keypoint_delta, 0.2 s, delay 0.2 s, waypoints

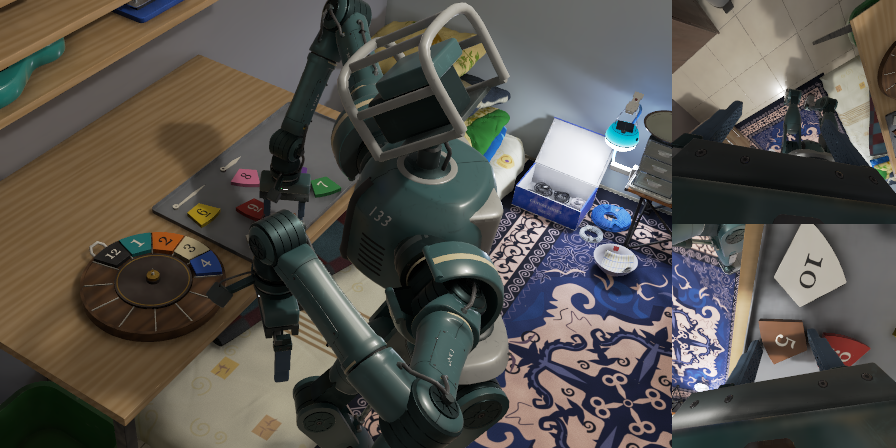R -36 1386 1612, -1 100 0, -100 -1 4, 64. L -28 1025 910, 0 100 0, -21 0 98, 110. Base. Camera 1412, 4 65 76, 100 -6 0

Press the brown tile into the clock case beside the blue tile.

R499501500462500501542502499 L499501501 B500500500
